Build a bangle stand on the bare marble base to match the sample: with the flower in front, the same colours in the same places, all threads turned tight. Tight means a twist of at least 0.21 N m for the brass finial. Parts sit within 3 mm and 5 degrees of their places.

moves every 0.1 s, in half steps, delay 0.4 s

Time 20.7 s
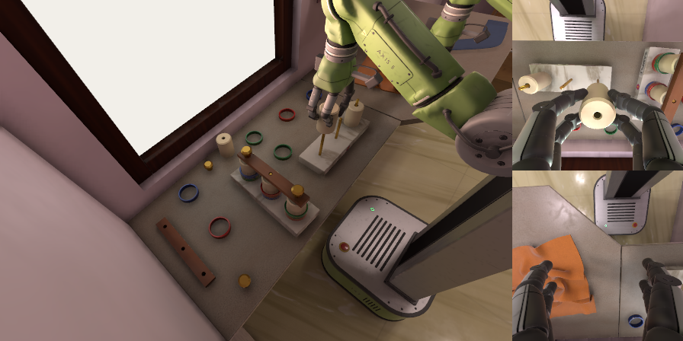C554 R614617423500600500432500426126t518426647i518574647m482574647r482426647e667575371 L533607369500600500433500426027t519521646i518478646m482479646r482520645e582570316

L500580500i502515495m502514495r502487496
L500574500i502515494m502514495r502487495
L502554500i502515494m502514495r502487495
L502532498i502515495m502514495r502487495
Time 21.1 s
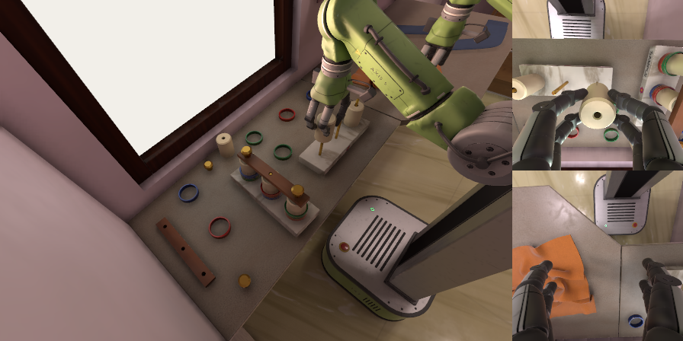C554 R614617423500600500432500426126t518426647i518574647m482574647r482426647e667575371 L533616369500600499433500426027t519521646i518478646m482479646r482520645e582577315

L500516498t499488496i502516495m502515495r502486495
L500506500t499491497i502512496m502512496r502489497
Lt500497499i501504499m501504499r501496499
L500498500t500501500i500499500m500499500r500501500
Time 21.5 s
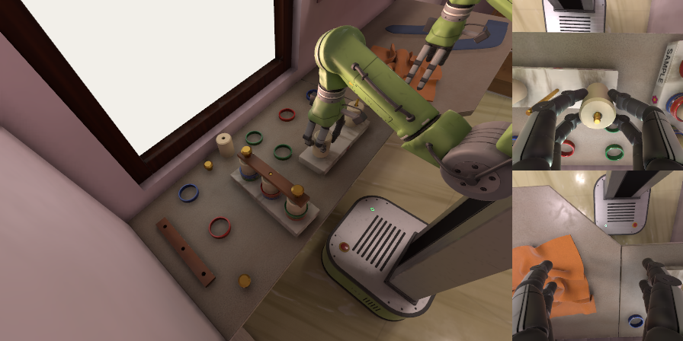C554 R614617423500600500432500426126t518426647i518574647m482574647r482426647e667575371 L533631369501600499433500426027t519521646i518478646m482479646r482520645e583585314

Lt500501500i500499500m500499500r500501500
Lt500502500i500498500m500498500r500502500
Lt500502500i500498500m500498500r500502500
Lt500505500i500495500m500494500r500505500
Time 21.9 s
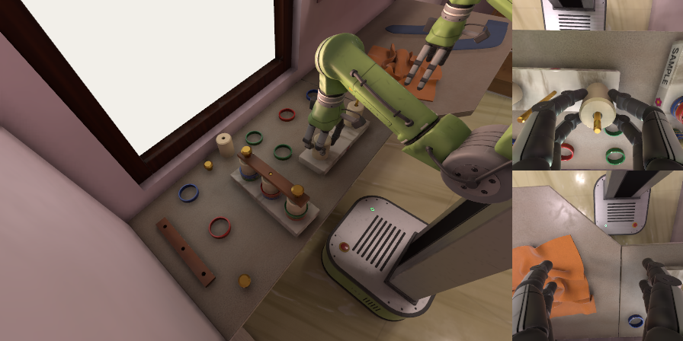C554 R614617423500600500432500426126t518426647i518574647m482574647r482426647e667575371 L533633369500600500433500426028t519522646i518478646m482478646r482521645e584586314

Lt499506500i500494500m500493500r500507500
hold
Lm500497501r500504501
L502486500i500499501
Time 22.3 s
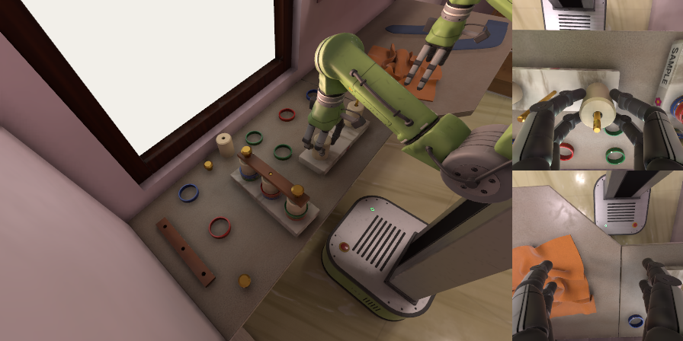C554 R614617423500600500432500426126t518426647i518574647m482574647r482426647e667575371 L533633369500600500433500426033t519525646i518475646m482476646r482523646e584586314

L502458498
L496430499
L487410502
L466414506
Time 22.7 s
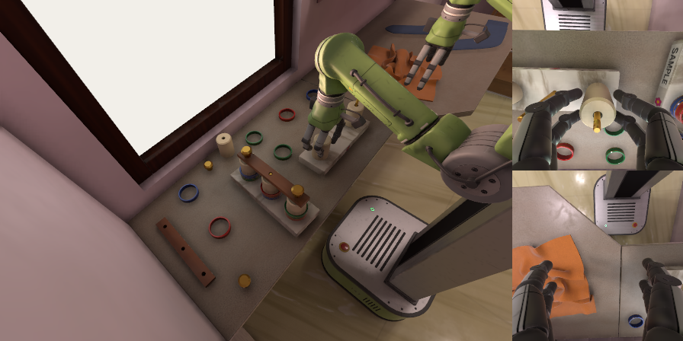C554 R614617423500600500432500426126t518426647i518574647m482574647r482426647e667575371 L533633369500600499433500426044t518530646i518470646m482470646r482530646e584586314

L433440511
L408472515
L395498516
L391512517
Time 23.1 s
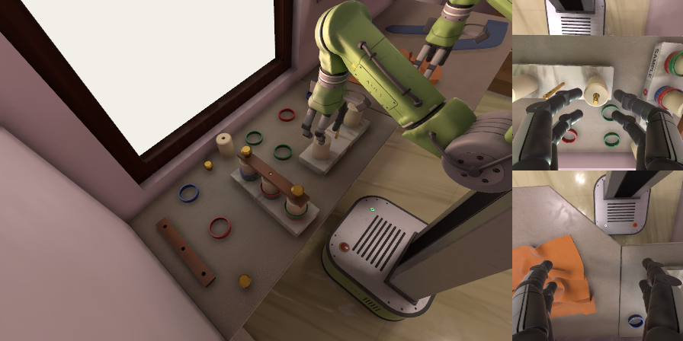C554 R614617423500600500432500426126t518426647i518574647m482574647r482426647e667575371 L531617369500600500433500426044t518530646i518470647m482470647r482530647e582581316

L389516517
L391514515
L393514516
L393516516
